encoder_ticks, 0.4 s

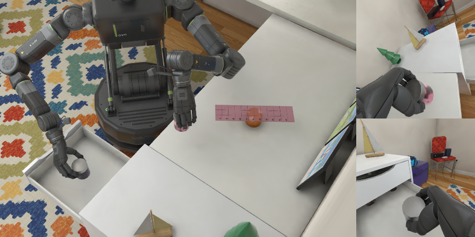R joints 54 61 -51 99 -136 26 -104, 634 -268 614, 26 62 -74, 94 -33 7, 52, tips 15 13 124, 21 80 125, 4 79 126, -13 74 122, -28 75 109. L joints 94 29 -47 103 47 -106 42, 618 146 850, 1 8 -100, -99 11 0, 51, tips 15 -13 125, 21 -79 125, 4 -79 125, -12 -73 122, -28 -74 109. Torso joints 82. Camera 1524 21 2121, -58 7 -81, 14 99 -1
2662,2740,1462,3169,506,2346,869,52,15,13,124,21,80,125,4,79,126,-13,74,122,-28,75,109,3118,2383,1513,3222,2582,842,2523,51,15,-13,125,21,-79,125,4,-79,125,-12,-73,122,-28,-74,109,82

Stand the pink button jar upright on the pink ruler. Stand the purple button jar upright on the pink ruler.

2696,2697,1490,3275,446,2484,936,37,16,32,122,20,69,124,5,71,123,-13,73,122,-28,76,109,3128,2474,1503,3239,2634,874,2517,37,16,-32,122,21,-68,124,4,-72,124,-12,-73,122,-28,-74,109,82
